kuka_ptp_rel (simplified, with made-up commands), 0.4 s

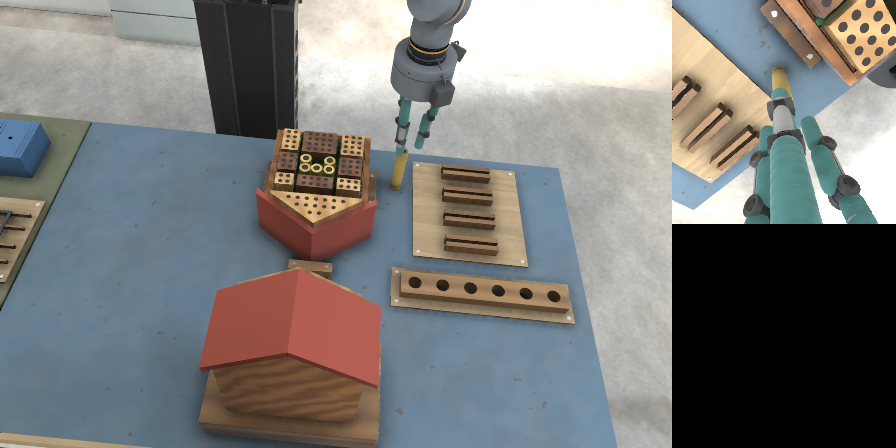R joints -1 -59 54 71 -17 63 42, 452 403 936, 0 1 -100, -1 -100 -1, 32. Torso joints 821. Base. Camera 1179 281 1666, -58 0 -81, -8 100 6

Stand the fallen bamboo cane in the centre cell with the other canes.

PTP_REL {A1 0.58, A2 -0.27, A3 2.33, A4 0.10, A5 0.92, A6 -2.94, A7 0.58}
